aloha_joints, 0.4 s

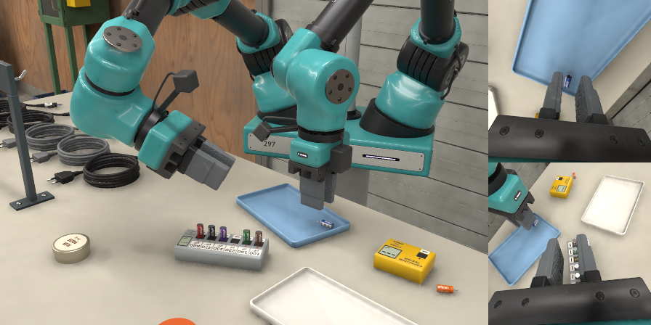R joints -6 60 51 43 76 -103, 771 -42 136, -10 87 -48, 99 12 1, 21. L joints -20 46 99 -27 45 -69, 641 71 53, 1 0 -100, -94 34 -1, 20. Camera 1389 225 435, -86 -32 -39, -35 94 -1
[-0.347, 0.808, 1.730, -0.478, 0.781, -1.199, 0.22, -0.101, 1.043, 0.890, 0.753, 1.334, -1.804, 0.22]

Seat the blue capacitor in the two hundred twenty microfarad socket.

[-0.340, 0.825, 1.738, -0.493, 0.760, -1.186, 0.22, -0.101, 1.043, 0.890, 0.753, 1.334, -1.804, 0.22]
